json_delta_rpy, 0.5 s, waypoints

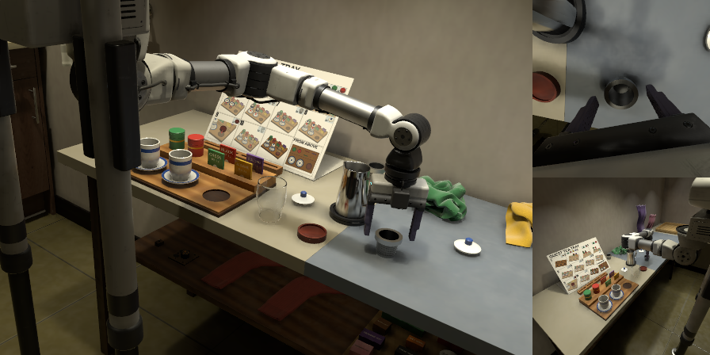R 634 -390 56, 0 0 -100, 50 -86 -1, 84. Base. Camera -326 -719 611, 75 51 -42, 59 -80 7

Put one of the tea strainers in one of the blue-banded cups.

{"arm": {"position": {"x": 0.1, "y": -0.2, "z": -5.7}, "rotation": {"roll": -0.1, "pitch": -0.1, "yaw": 0.0}, "grip": 0.40}}
